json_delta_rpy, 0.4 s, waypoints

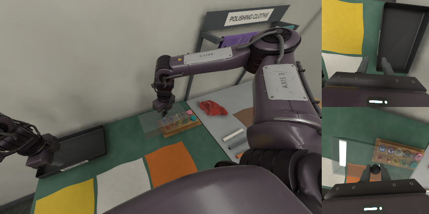R 470 -188 194, 0 0 -100, 31 -95 0, 27. L 434 319 171, 0 0 -100, 100 1 0, 39. Base. Camera 129 -29 685, 61 -25 -75, -38 -92 0

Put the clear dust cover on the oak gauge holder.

{"right": {"position": {"x": 12.9, "y": -127.9, "z": -6.6}, "rotation": {"roll": -0.5, "pitch": -0.2, "yaw": -1.2}, "grip": 0.00}, "left": {"position": {"x": -0.2, "y": -0.4, "z": 0.2}}, "base": {"forward": -0.1, "left": 0.0, "turn_left": 0.0}}
